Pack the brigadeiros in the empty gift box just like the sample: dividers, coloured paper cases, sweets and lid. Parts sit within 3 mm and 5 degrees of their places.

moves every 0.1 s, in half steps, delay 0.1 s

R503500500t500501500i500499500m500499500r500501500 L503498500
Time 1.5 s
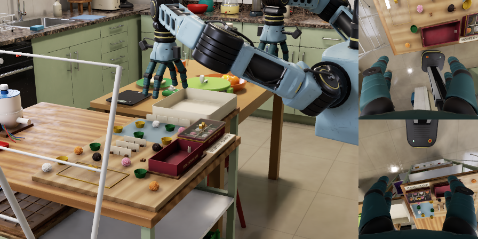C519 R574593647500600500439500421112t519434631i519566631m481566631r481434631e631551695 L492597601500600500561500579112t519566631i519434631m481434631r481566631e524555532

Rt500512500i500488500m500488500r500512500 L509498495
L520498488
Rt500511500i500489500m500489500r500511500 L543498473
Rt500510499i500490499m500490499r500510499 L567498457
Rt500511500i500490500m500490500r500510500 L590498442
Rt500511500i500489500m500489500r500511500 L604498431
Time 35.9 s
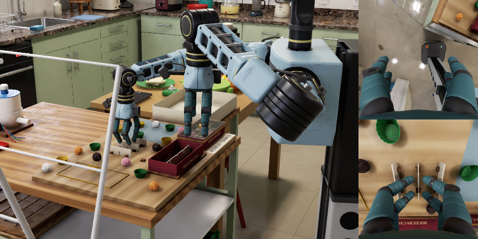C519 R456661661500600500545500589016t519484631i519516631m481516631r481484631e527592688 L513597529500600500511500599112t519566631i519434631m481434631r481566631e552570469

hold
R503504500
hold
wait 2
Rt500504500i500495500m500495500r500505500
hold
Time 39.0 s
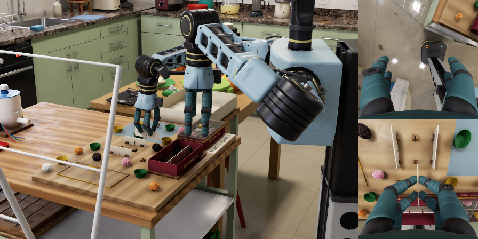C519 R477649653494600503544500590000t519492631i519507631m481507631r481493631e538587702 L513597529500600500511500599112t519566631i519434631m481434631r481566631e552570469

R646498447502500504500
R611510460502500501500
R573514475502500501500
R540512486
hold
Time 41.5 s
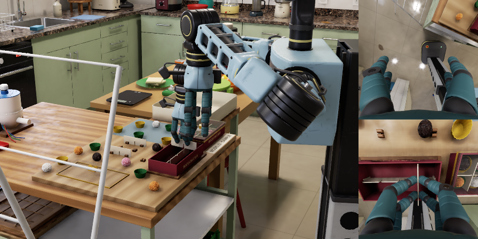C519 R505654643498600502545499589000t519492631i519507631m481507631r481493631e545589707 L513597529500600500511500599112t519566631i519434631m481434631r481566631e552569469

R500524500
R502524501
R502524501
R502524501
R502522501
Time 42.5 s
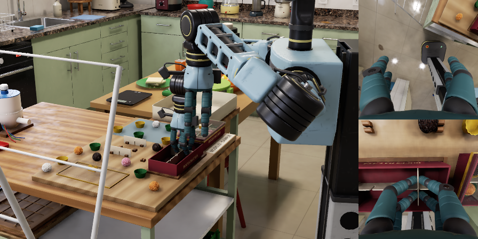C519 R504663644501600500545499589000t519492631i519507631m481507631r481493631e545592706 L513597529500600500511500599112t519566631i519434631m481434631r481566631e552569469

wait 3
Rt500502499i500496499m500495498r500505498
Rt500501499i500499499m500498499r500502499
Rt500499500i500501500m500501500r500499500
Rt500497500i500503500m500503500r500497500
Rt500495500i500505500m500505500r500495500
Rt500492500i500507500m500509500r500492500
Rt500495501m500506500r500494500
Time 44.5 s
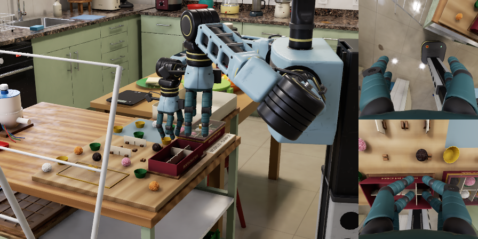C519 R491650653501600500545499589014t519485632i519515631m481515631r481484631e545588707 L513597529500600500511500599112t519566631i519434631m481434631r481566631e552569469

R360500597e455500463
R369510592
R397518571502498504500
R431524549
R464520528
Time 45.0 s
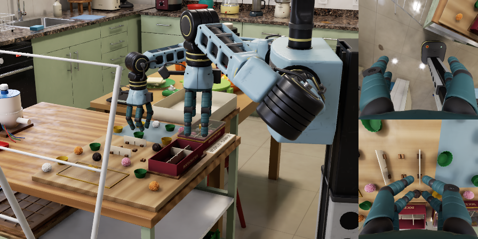C519 R465651670502600500545500589014t519485632i519515631m481515631r481484631e536588700 L512597529500600500511500599112t519566631i519434631m481434631r481566631e552569469

R486514514
hold
hold
hold
hold
hold
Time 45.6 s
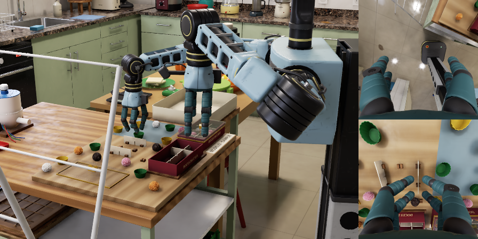C519 R462653672500600501544499590014t519485632i519515631m481515631r481484631e534589697 L513597529500600500511500599112t519566631i519434631m481434631r481566631e552569469

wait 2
R502508501i500501500m500501500
R500518500
R500536500
R502548501
R502548501
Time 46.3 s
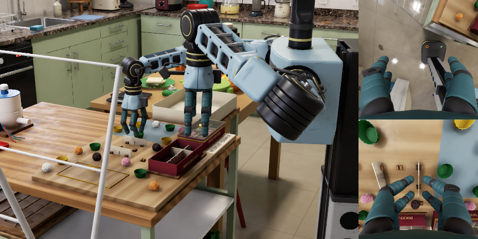C519 R462657672500600501544499590015t519485632i519516631m481516631r481484631e534590697 L513597529500600500511500599112t519566631i519434631m481434631r481566631e552569469

R502540501
hold
hold
hold
hold
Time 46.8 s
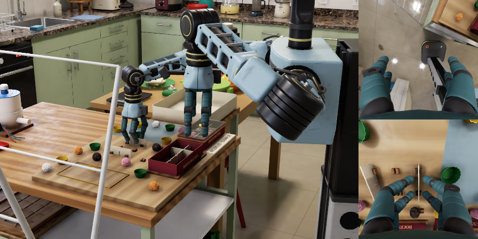C519 R462663672500600501544499590015t519485632i519516631m481516631r481484631e533593696 L513597529500600500511500599112t519566631i519434631m481434631r481566631e552569469

hold
R502500501t500506500i500495500m500494500r500506500
hold
Rt500507500i500495500m500494500r500506500
Rt500507500i500494500m500494500r500506500
Ri500494500m500494500r500506500
Ri500494500m500494500r500505500
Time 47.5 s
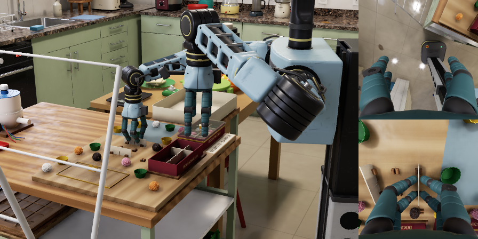C519 R462663672500600501544499590002t519492632i519511631m481510632r481490631e533593696 L513597529500600500511500599112t519566631i519434631m481434631r481566631e552569469

Rt500503499i500498499m500497499r500502499
Rt500506496i500493496m500493496r500507496
Rm500493496
Rt500506497
R503498500
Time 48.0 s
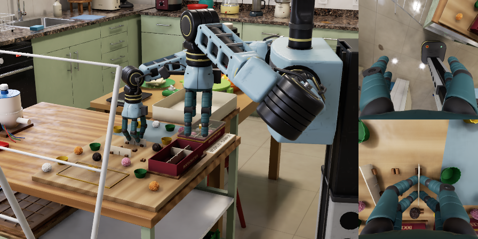C519 R462663672500600501544499590000t519494631i519508631m481508631r481494631e533593696 L513597529500600500511500599112t519566631i519434631m481434631r481566631e552569469

Rm500493497
R503488500
R503474500
R515452489
R534430468500500503500
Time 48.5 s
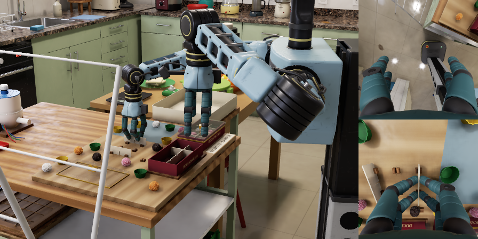C519 R462661672500600501544499590000t519495631i519509631m481508631r481494631e533592696 L513597529500600500511500599112t519566631i519434631m481434631r481566631e552569469

R561428439502500504500
R591438406503500505500
R613456383505500507500
R627470369504500508500
R629480366504500508500e503488505
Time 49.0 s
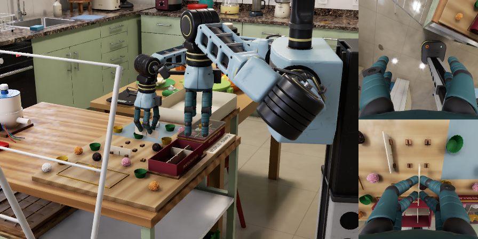C519 R476650657496600503544499590000t519495631i519509631m481508631r481493631e538588702 L513597529500600500511500599112t519566631i519434631m481434631r481566631e552569469

R628488367502500507500e488488490
R613498386502500504500e477496478
R588508412500500503500
R559514445
R533512470500500500500
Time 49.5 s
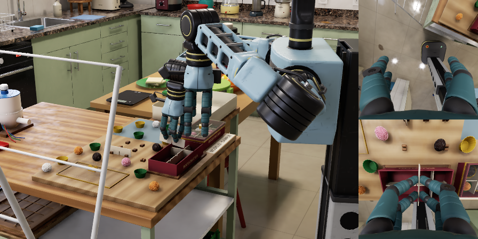C519 R497648635490599505544499590000t519495631i519509631m481508631r481494631e537586700 L513597528500600500511500599112t519566631i519434631m481434631r481566631e552569469

hold
hold
hold
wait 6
R500500503499496502500
R499502504500494503500
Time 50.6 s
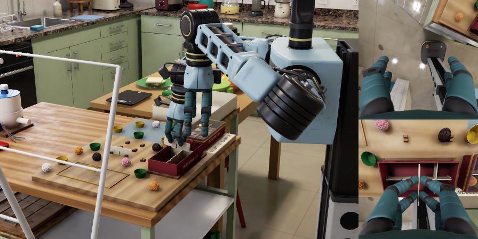C519 R499650632491599505544499590000t519495631i519509631m481508631r481494631e535587699 L513597529500600500511500599112t519566631i519434631m481434631r481566631e552569469

R499510504
R500518503
R504516501500498500500
R507512498498498499500
R506510499495500491500
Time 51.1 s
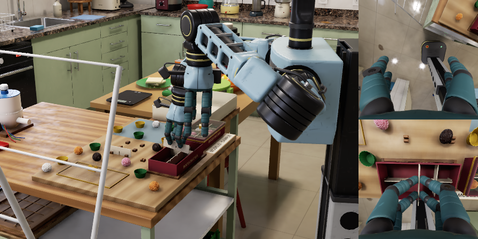C519 R499652633490599505542500591000t519495631i519509631m481508631r481494631e536588699 L513597529500600500511500599112t519566631i519434631m481434631r481566631e552569469

R500512503491500482500
R497516503491500482500t500504498m500492496
R496520505493500486500
R497522503
R500524503
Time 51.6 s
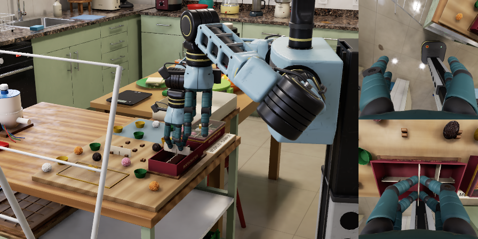C519 R499655633498600501541500591000t519495631i519509631m481507631r481493631e536590699 L513597529500600500511500599112t519566631i519434631m481434631r481566631e552569469

R502524501
R503524500
R503522500
R502522501
R502518501
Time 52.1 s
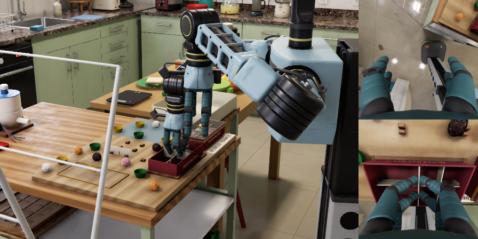C519 R499660633500600500542500591000t519495631i519509631m481507631r481493631e535592699 L513597529500600500511500599112t519566631i519434631m481434631r481566631e552569469

R502514501
hold
hold
hold
hold
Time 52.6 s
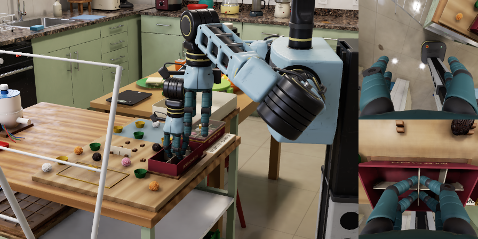C519 R499662633500600500542500591000t519495631i519509631m481507631r481493631e535593698 L513597529500600500511500599112t519566631i519434631m481434631r481566631e552569469

hold
Rt500502500i500496499m500496499r500503499
Rt499500500i500501500m500499500r500501500
Rt500498500i500502500m500502500r500498500
Rt500496500i500504500m500504500r500496500
Rt500490499i500508499m500508499r500492499
Ri500506500
Rt500494500i500503500m500504500r500495500
hold
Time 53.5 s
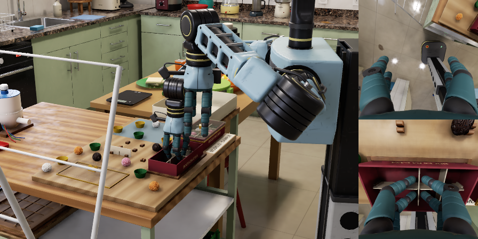C519 R499662633500600500542500591013t518486631i519515631m481514631r481487631e535593698 L513597529500600500511500599112t519566631i519434631m481434631r481566631e552569469

R502492501
R502478501
R488458505t500501500
R460442517
R422440529500502500500
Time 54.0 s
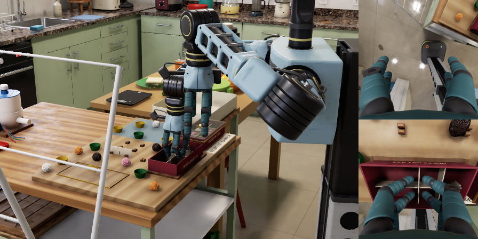C519 R498660633500600500542500591015t518484631i519516631m481515631r481485631e535592699 L513597529500600500511500599112t519566631i519434631m481434631r481566631e552569469

R385452542
R359466552500504500500
R343478557
R341486558
R345496556500502503500
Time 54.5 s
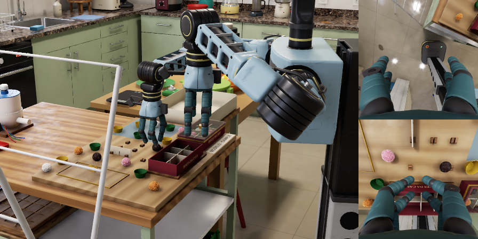C519 R476651641501600500543499590015t518485631i519516631m481515631r481485631e531589694 L512597529500600500511500599112t519566631i519434631m481434631r481566631e552569469

R368506549
R404518537502502504500
R444520524502502504500
R473516514
hold
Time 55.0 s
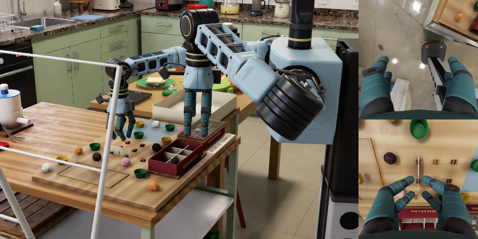C519 R452652649501600500544500590015t518485631i519516631m481515631r481485631e522590680 L512597528500600500511500599112t519566631i519434631m481434631r481566631e552569469

hold
hold
hold
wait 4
R503508500t500499500m500501500r500499500
R503518500
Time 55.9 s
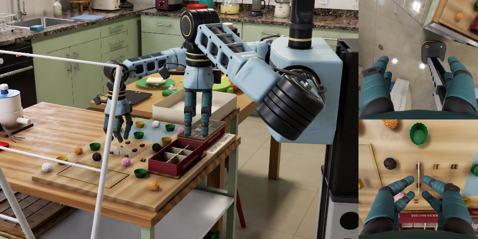C519 R451653650500600501545500590015t518485631i519516631m481515631r481485631e522590679 L513597528500600500511500599112t519566631i519434631m481434631r481566631e552569469

R503536503
R503548503
R503548503
R503540503
R504524501
